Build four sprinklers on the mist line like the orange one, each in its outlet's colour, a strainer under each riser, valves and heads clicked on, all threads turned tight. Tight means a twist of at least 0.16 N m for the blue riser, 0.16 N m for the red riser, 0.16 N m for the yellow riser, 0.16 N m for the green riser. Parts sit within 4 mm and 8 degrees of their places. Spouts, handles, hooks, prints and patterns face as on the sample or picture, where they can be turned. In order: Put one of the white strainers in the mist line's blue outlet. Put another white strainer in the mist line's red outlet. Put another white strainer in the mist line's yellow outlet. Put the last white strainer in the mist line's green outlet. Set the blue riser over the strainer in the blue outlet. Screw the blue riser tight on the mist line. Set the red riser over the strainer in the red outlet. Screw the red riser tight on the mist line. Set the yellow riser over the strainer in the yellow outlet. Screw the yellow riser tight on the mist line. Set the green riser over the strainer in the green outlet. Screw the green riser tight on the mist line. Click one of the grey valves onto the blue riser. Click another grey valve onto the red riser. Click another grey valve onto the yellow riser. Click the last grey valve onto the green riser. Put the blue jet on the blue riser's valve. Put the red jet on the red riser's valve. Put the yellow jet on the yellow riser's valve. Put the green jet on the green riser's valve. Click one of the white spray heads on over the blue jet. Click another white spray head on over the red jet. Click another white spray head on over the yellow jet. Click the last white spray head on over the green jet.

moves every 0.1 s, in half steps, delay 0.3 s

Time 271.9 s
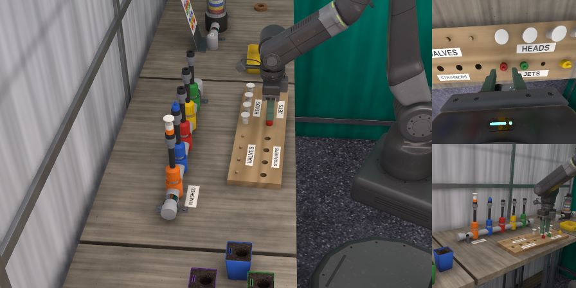C538 R534751603501600500510500600034e596628579

R500530500
R500536500
R502530499
R502516499
hold
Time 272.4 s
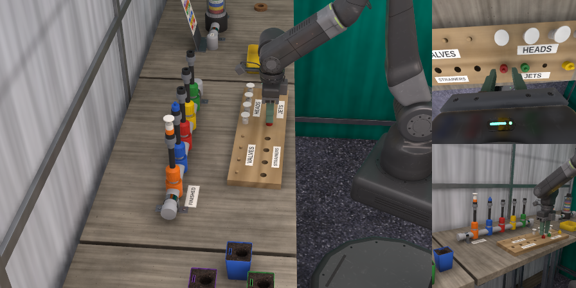C538 R534754603501600500510500600034e594629580

hold
R503498500501500502480
hold
hold
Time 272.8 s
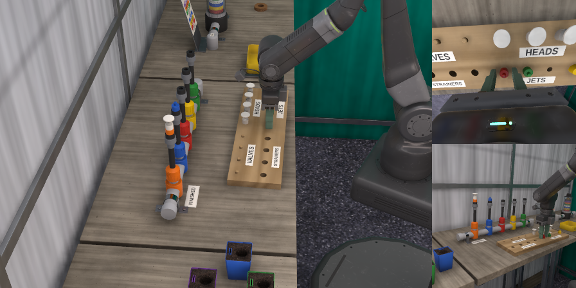C538 R534759602501600500510500600034e590630580

hold
hold
hold
R500496500500500500493
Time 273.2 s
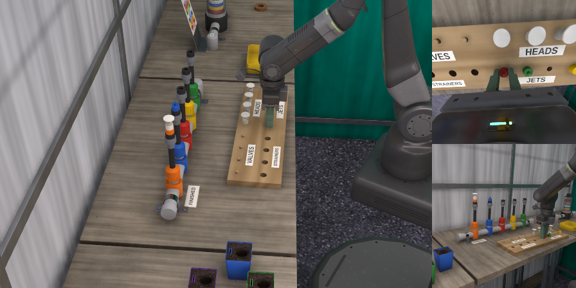C538 R534758602500600501510499600019e591630580

R500478500500500500504
R497458500
R474438490
R447428480
R430424475
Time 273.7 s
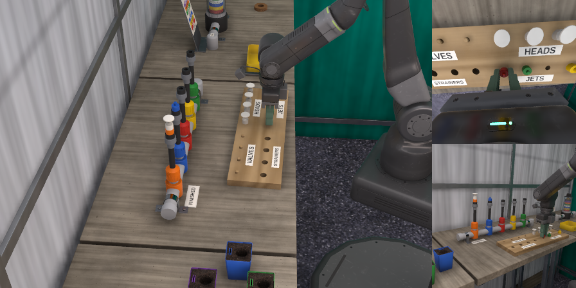C538 R534755602500600501510499600018e592629580

R426426473
R425428472
R424428470
R424428473
